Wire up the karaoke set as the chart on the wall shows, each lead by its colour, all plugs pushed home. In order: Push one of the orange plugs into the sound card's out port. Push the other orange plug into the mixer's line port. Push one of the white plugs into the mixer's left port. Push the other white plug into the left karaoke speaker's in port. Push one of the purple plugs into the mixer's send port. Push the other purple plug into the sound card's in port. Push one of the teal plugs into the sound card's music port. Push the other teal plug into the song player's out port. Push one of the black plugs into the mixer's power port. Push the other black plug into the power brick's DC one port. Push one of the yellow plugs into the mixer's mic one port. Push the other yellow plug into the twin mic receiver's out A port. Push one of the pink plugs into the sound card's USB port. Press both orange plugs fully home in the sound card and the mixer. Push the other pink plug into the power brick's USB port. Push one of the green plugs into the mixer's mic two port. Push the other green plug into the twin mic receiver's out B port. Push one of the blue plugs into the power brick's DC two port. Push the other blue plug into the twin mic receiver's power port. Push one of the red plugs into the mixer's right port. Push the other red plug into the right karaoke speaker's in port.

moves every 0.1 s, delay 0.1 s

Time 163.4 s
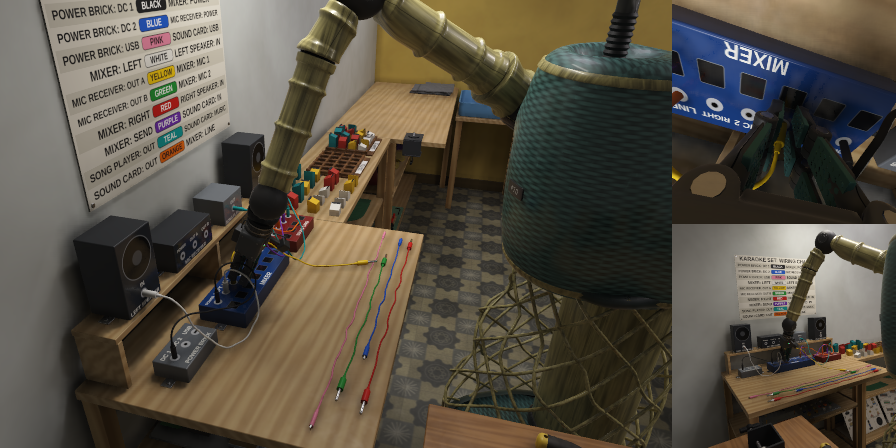C528 R444669509464593511474501403012e513509533

hold
hold
hold
hold
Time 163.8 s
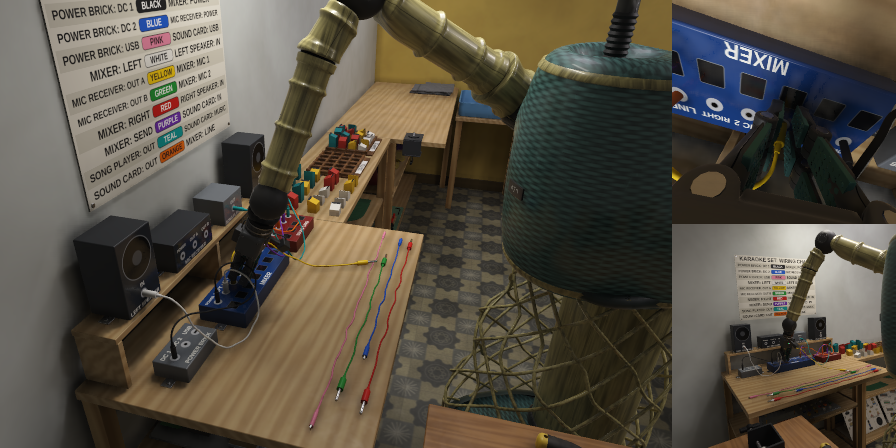C528 R444669509464593511474501403012e514509532

hold
hold
R500500500500500500510
R500500500500500500509
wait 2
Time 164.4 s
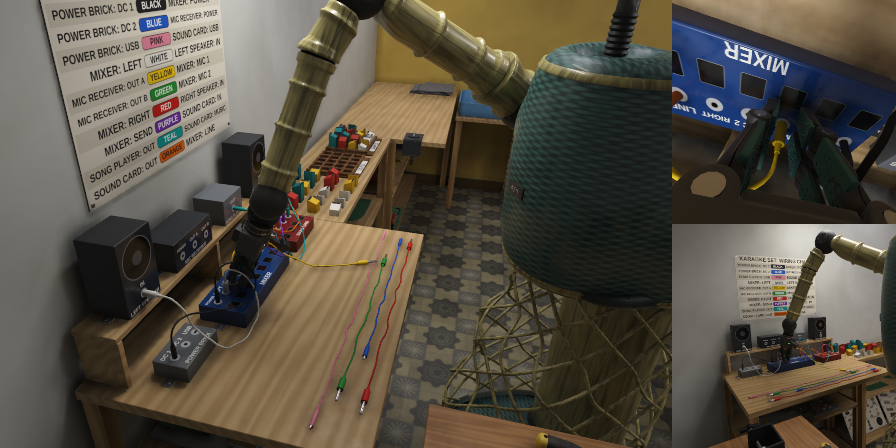C528 R444669509464593511474501403022e513509532

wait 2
R505486498500500500513
R512471496
R521458495502500499500e520466514
R530454496504499496500e521465524
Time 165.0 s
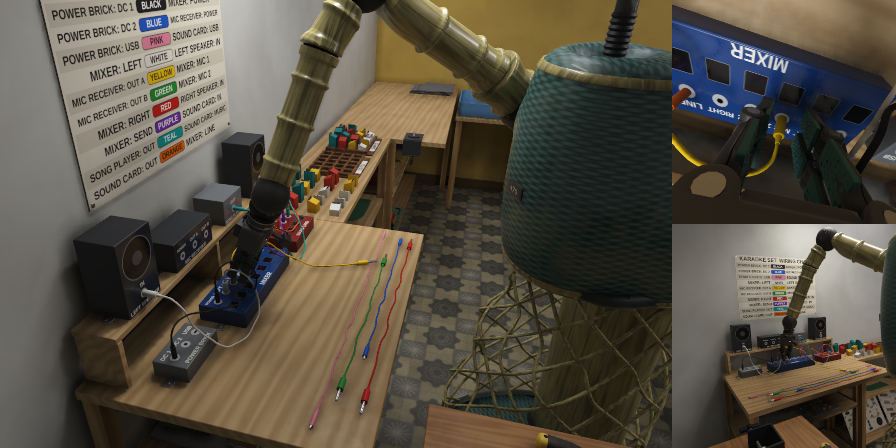C528 R446663509464593511474501403035e517504533

R539459503509497489500e514473540
R546468511513496481500e505486550
R547483520513495473500e493504554
R547494524510495468500e485518554
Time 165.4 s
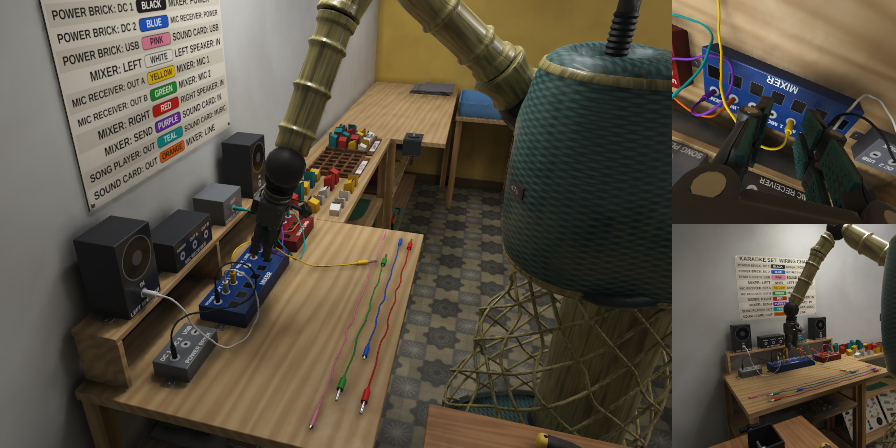C528 R462646510476595521479516404034e523492547

R545503527507496466500e481528552
R544506529504496465500e480534549
R543508529500497465500e481538546
R542509529498497465500e483539543
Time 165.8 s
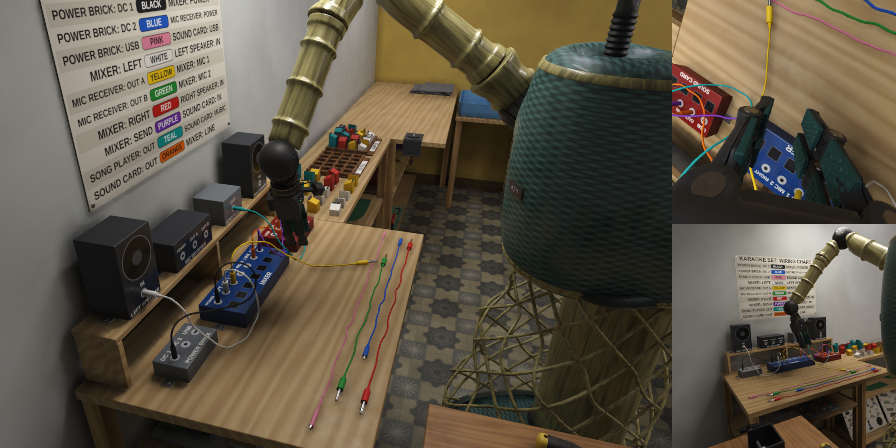C528 R481645522519593532498533406034e516502569

R541510530496498465500e484542541
R541510529494499466500e486543539
R540512528493499468500e488544536
R539514528492500468500e489548533
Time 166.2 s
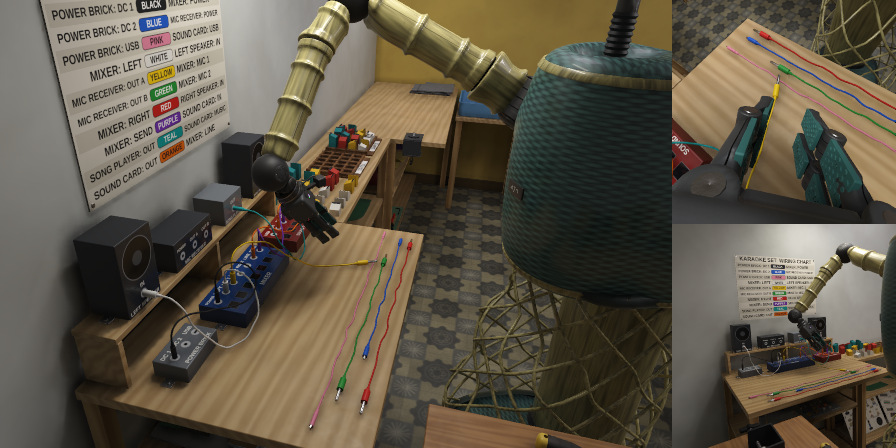C528 R499649535560575529516524404034e510518586

R536517526492501470500e490550529
R533522524493502473500e491550524
R527528520495502481500e492544516
R521532515497501489500e493536508
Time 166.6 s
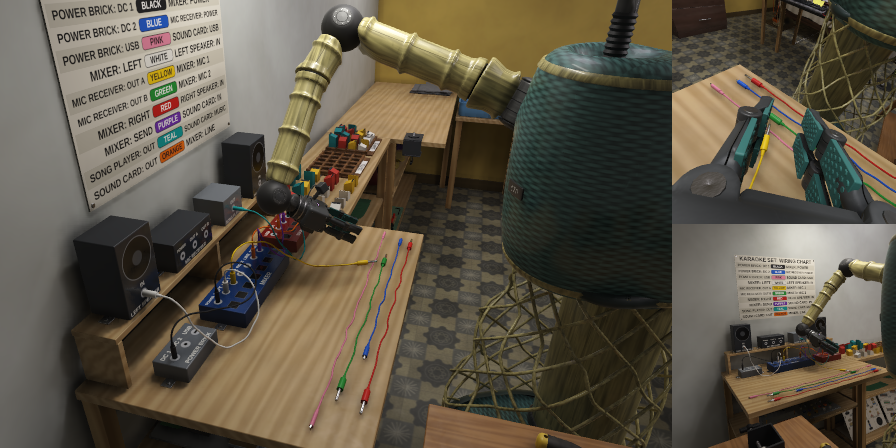C528 R514656546586546522522505403034e506538599

R513530509499500495500e494527502
R507525504
R502514501
R501505500
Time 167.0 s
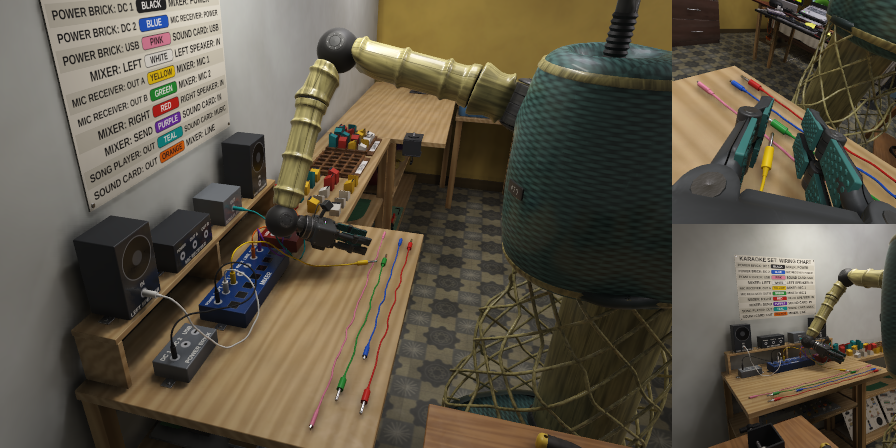C528 R520669551591537520522500402034e503550601

hold
hold
R498505500500499500486
R496511501
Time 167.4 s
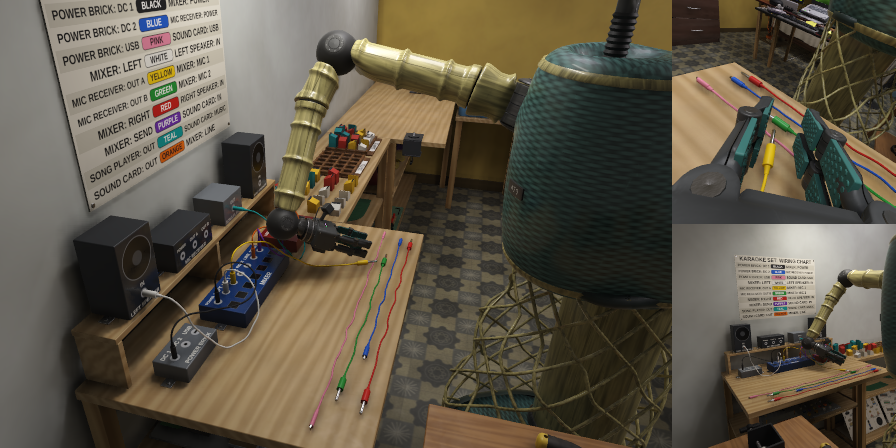C528 R520670551591537520522500402034e503551600

R496515501500498500500
R497516501
R499515500500499500500
R500512500
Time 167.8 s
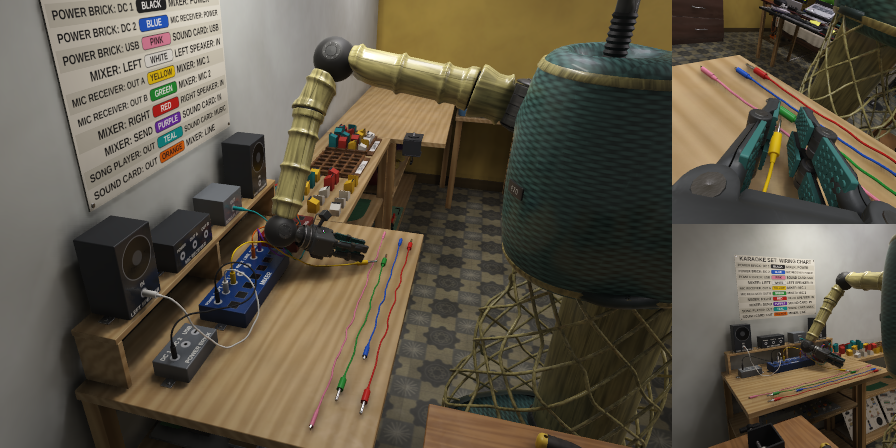C528 R518676552590537522524500403020e501555597

R500509500e499509501
R500507500
R501504500
hold
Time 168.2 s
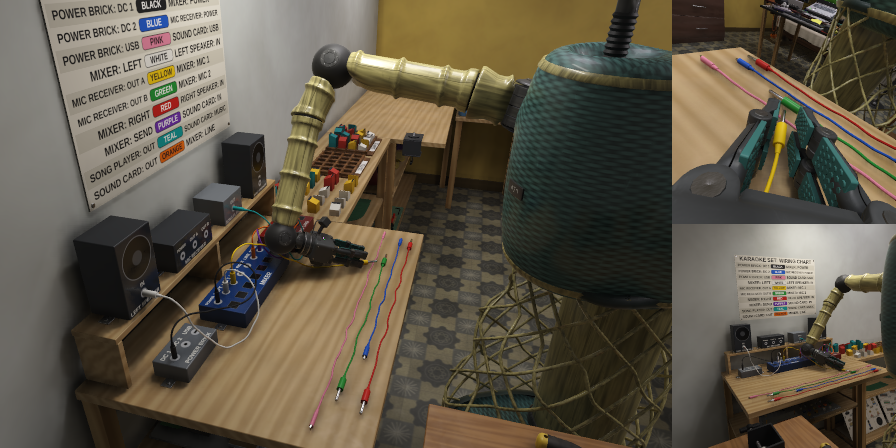C528 R518681552590537522524500403020e500559596

hold
R500501499500500501490
R500501499500500501480
hold
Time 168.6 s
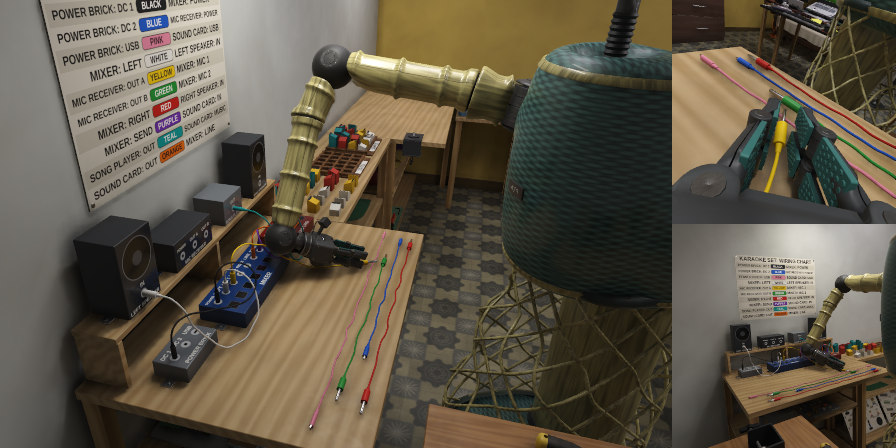C528 R518681552590537522524500403016e500559596

R500501500500500500500
hold
hold
R499488499500499501500
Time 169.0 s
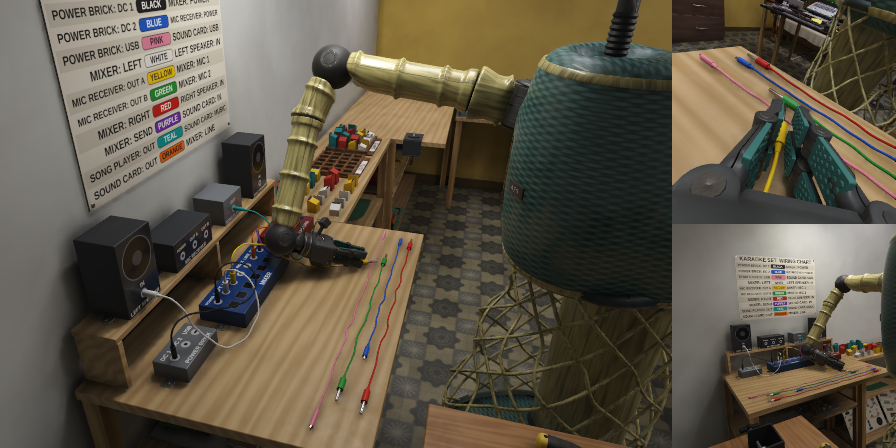C528 R518681552590537523524500403012e500559596

R497474498500498502500
R493463494498493505500e506466500
R489460490496487508500e506461493
R483463486495480511500e504460482
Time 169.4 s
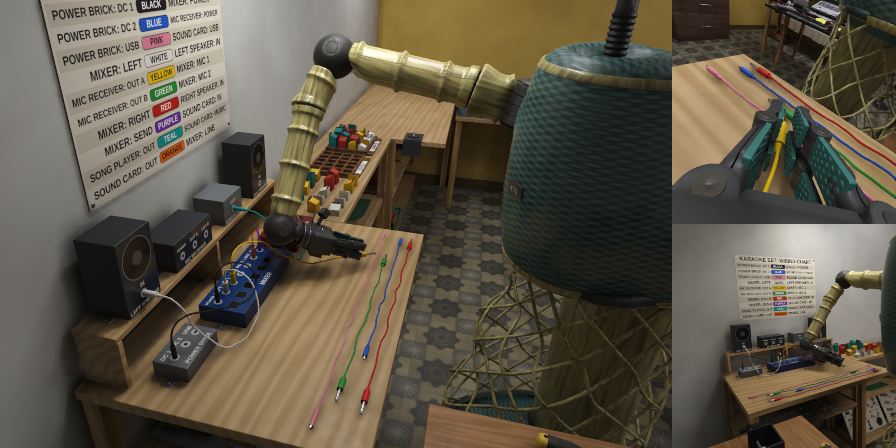C528 R517672551587541526529500404012e502550597

R479468483495476512500
R477474481496474512500
R474477479496472513500e503466466
R473481478497471513500e504469467
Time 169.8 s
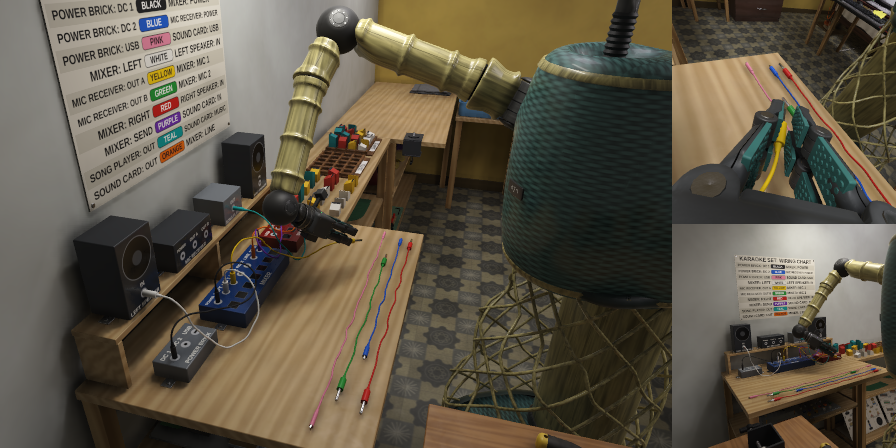C528 R509658544566557548559500419012e503533587

R472483478497469512500e504472464
R471486477498468511500e505474461
R471488476500467510500e505478460
R470491476501466509500e505482460
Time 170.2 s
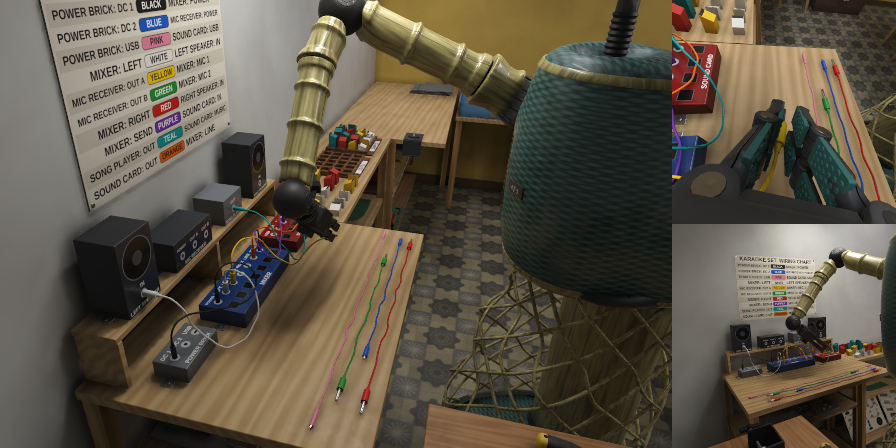C528 R497650534529568567587510452012e505521572

R470492475502465507500e505484462
R470493475504464507500e506486463
R470495474505464506500e507488464
R470495474506464505500e507490466
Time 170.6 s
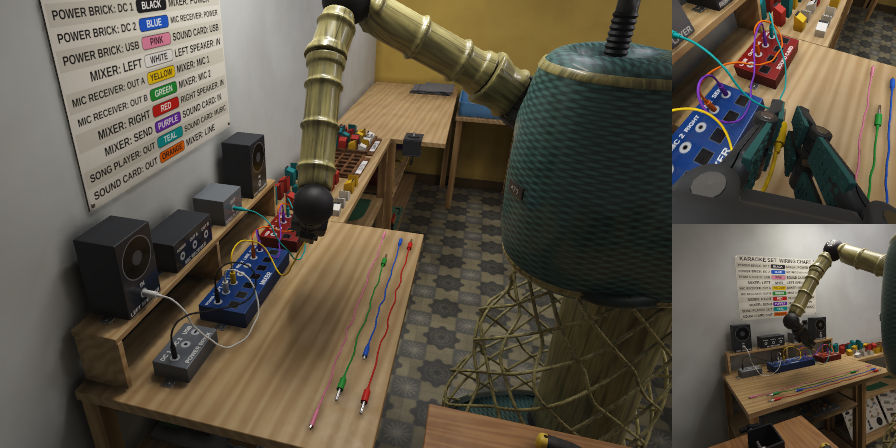C528 R485647525490568573598520494012e508514555

R470495474507465504500e507490468
R470495475509465503500e508491469
R470496475511465503500e508493471
R470496476513466503500e508494472
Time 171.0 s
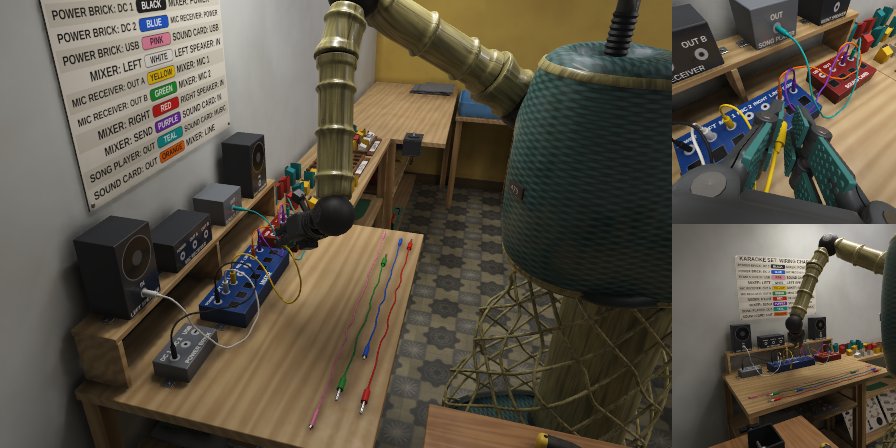C528 R471644512445557561582524552012e511510541

R469496478514466503500e508495475
R468496482515468502500e507496479
R467497487516471502500e505497483
R464498495512479502500e501500492
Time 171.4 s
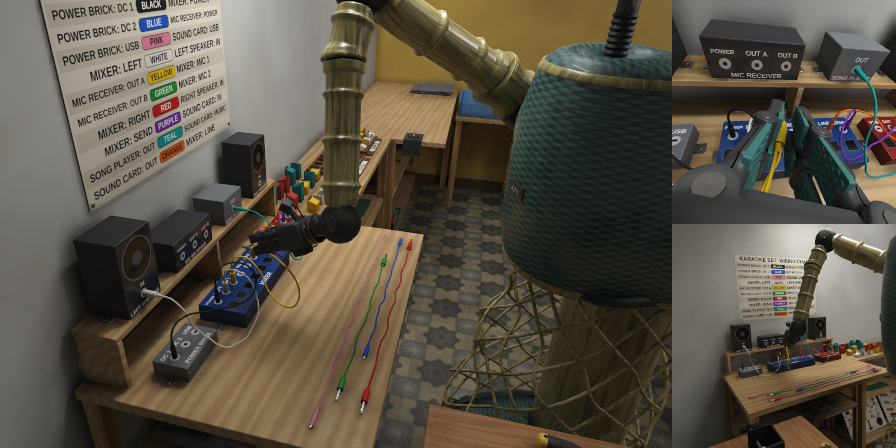C528 R458642502418544538547511588012e515508530

R462500503507488501500e497504502
R467500507503494500500e496504507
R475500508501498500500e496504508
R487500505
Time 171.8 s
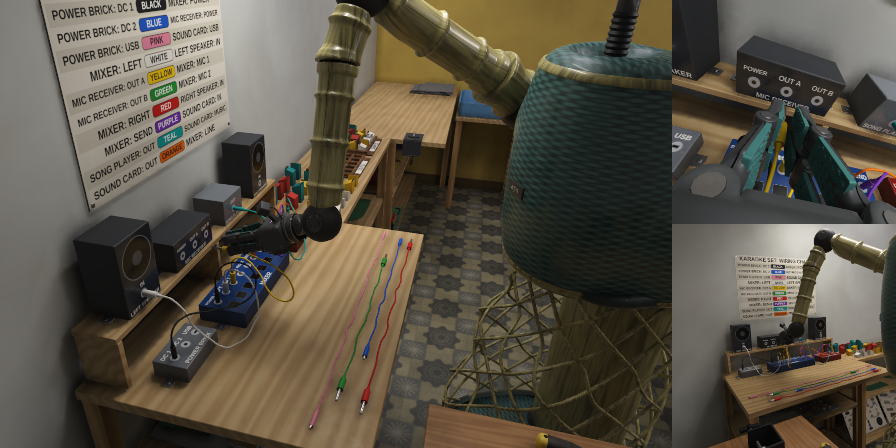C528 R442641502411538525527500596012e515509529

hold
hold
hold
hold
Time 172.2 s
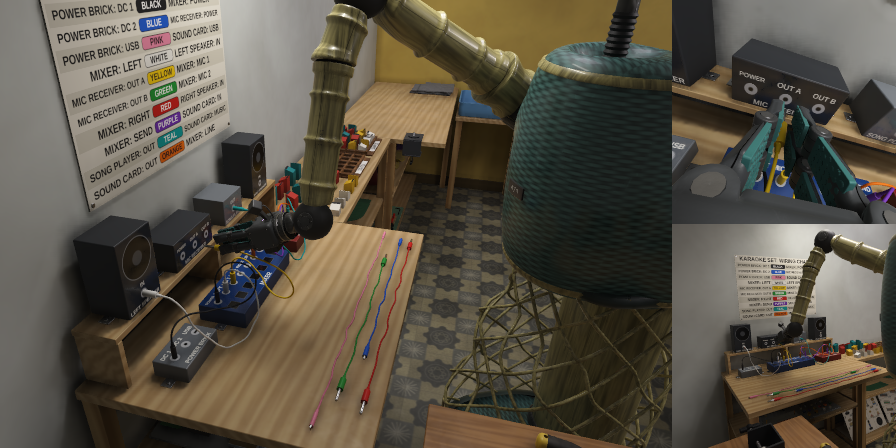C528 R439641503411538524526500596012e514509530

hold
hold
R495500501
R491500502500499501500
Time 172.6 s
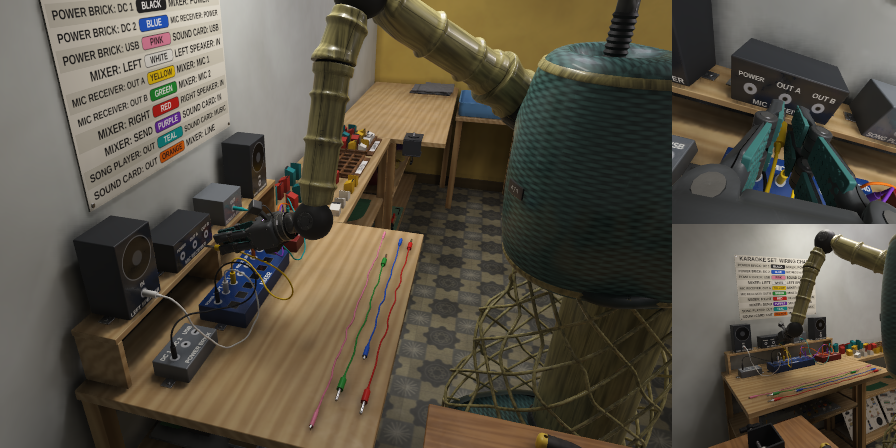C528 R439641503411538525527500596012e514509530

R489500502
R489500502500499501500
R489499502
R490499503
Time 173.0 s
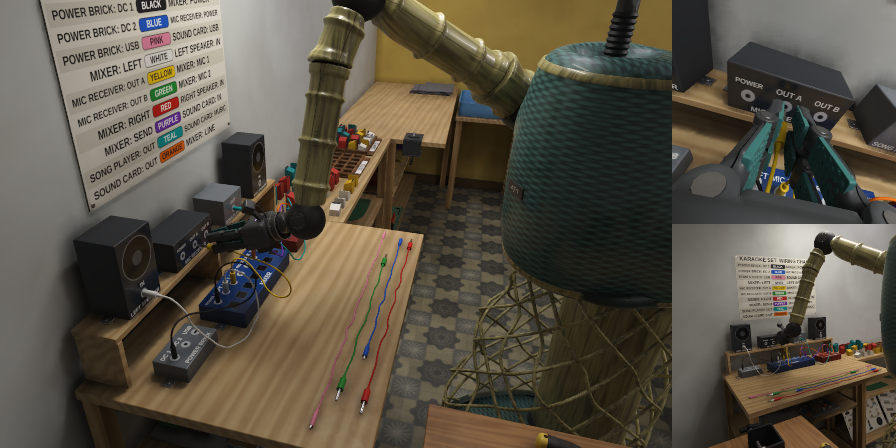C528 R434642504410537524525500597012e513510531

R491500503
R491500502e497503506
R490500502
R489500503
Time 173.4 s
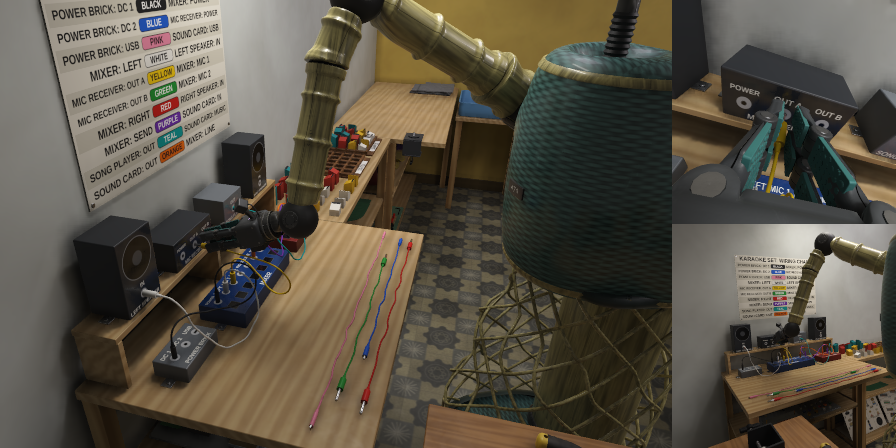C528 R430642505410537524526500597012e512511532

R490500503
R492499502
R491500502
R489500503
